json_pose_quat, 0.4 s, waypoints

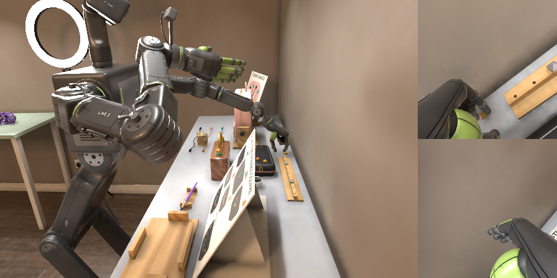R 411 -19 509, 45 89 -2, 82 -43 -38, 96, tips 15 -12 123, 21 106 124, 4 106 125, -13 107 122, -28 104 102. L 629 419 34, 2 -2 -100, -100 5 -2, 14, tips 15 -26 124, 15 -67 125, 6 -43 75, -10 -40 66, -22 -39 59. Base. Camera 476 -870 577, -14 93 -35, 99 13 -5
{"right": {"position": [0.411, -0.019, 0.509], "rotation": [0.476, -0.668, -0.247, -0.516], "gripper": 0.096, "thumb": [0.015, -0.012, 0.123], "index": [0.021, 0.106, 0.124], "middle": [0.004, 0.106, 0.125], "ring": [-0.013, 0.107, 0.122], "little": [-0.028, 0.104, 0.102]}, "left": {"position": [0.629, 0.419, 0.034], "rotation": [0.001, 0.691, -0.723, 0.013], "gripper": 0.014, "thumb": [0.015, -0.026, 0.124], "index": [0.015, -0.067, 0.125], "middle": [0.006, -0.043, 0.075], "ring": [-0.010, -0.040, 0.066], "little": [-0.022, -0.039, 0.059]}, "base": [0.000, 0.000, 0.000]}

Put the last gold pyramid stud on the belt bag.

{"right": {"position": [0.412, -0.019, 0.508]}, "left": {"position": [0.634, 0.420, 0.043], "rotation": [-0.055, 0.693, -0.718, -0.035], "thumb": [0.015, -0.027, 0.124], "little": [-0.021, -0.039, 0.059]}}
